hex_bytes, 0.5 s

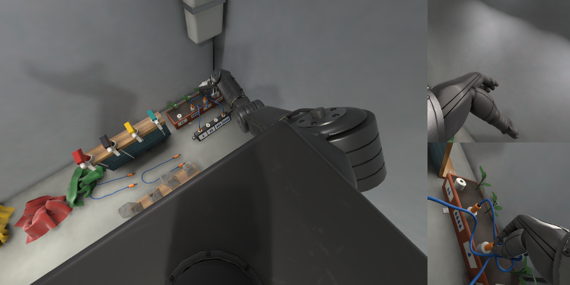R -51 655 598, 4 99 11, -92 -1 38, 0, tips 10 32 105, 14 46 105, 5 38 53, -8 36 46, -18 35 43. L -446 73 101, 3 30 95, 100 3 -5, 81, tips 13 10 103, 18 -89 104, 3 -89 105, -11 -90 102, -24 -88 86. Base. Head -34 66. Camera 783, 0 91 41, 100 0 0

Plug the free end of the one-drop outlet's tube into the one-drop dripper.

7E280D787800800800FFF7F970A8347E78E28338017F58218027E383C7FD7F98128077F9823800800800000800800800800800800800800800800800800800800800800800800800800
